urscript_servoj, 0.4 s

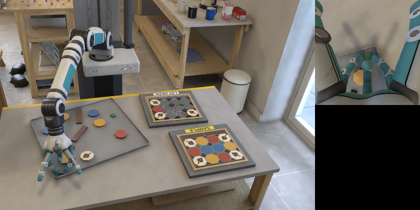R joints 21 61 51 12 47 116, 832 -260 30, 40 0 -92, -74 -60 -32, 90, tips 0 -119 127, 111 -36 130, 12 17 147, 12 -17 93, -19 -6 147. Torso joints 511. Base. Camera 1738 -170 969, -78 25 -58, 27 96 6
servoj([0.3717, 1.0638, 0.8857, 0.2055, 0.8127, 2.0188])
rq_move(109)
set_thumb([0.000, -0.119, 0.127])
set_index([0.111, -0.036, 0.130])
set_middle([0.012, 0.017, 0.147])
set_ring([0.012, -0.017, 0.093])
set_little([-0.019, -0.006, 0.147])
set_torso([0.511])
set_base([0.000, 0.000, 0.0000])

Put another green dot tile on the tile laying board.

servoj([0.3705, 1.0578, 0.8946, 0.2054, 0.8098, 2.0192])
set_thumb([0.000, -0.118, 0.127])
set_index([0.112, -0.036, 0.129])
set_middle([0.011, 0.015, 0.147])
set_little([-0.018, -0.006, 0.147])
set_base([0.000, 0.000, -0.0001])
